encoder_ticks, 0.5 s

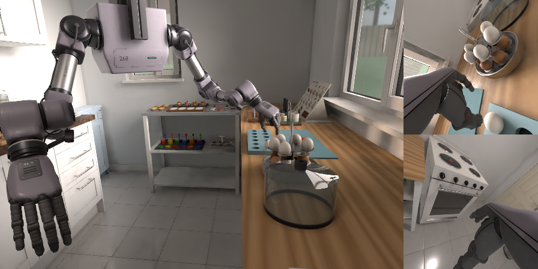R joints 22 23 85 23 -71 -2, 592 -425 986, 0 0 -100, 100 0 0, 96, tips 15 -12 123, 26 105 124, 5 106 125, -16 106 122, -40 102 103. L joints -21 39 118 3 -61 24, 397 473 970, 2 33 -94, -100 -8 -5, 33, tips 15 -13 124, 23 -80 126, 5 -44 74, -11 -40 66, -27 -38 59. Torso joints 575. Base. Camera 1102 -439 1276, -78 57 -27, 60 80 -4
2299,2306,3019,2313,1243,2026,96,15,-12,123,26,105,124,5,106,125,-16,106,122,-40,102,103,1807,2489,3391,2079,1353,2320,33,15,-13,124,23,-80,126,5,-44,74,-11,-40,66,-27,-38,59,575,0,0,2048

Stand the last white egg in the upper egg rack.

2298,2306,3020,2312,1243,2027,96,15,-12,123,26,105,124,5,106,125,-16,106,122,-40,102,103,1750,2502,3339,2025,1420,2399,33,15,-14,124,24,-80,126,5,-44,74,-12,-41,65,-27,-38,59,575,0,0,2048
